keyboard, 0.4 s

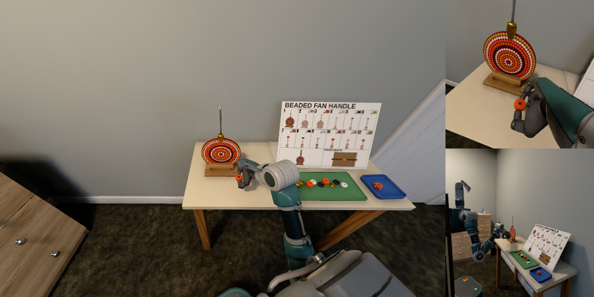R 61 492 362, -43 90 2, 5 0 100, 12, tips 17 28 107, 18 64 108, 7 44 67, -10 40 59, -21 39 54. Base. Head -25 42. Camera 556, 0 67 74, 100 0 0

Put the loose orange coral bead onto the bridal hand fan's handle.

> a13 r87 w20 x12 middle 0 1 -3 ring 0 1 -2 little 0 1 -1
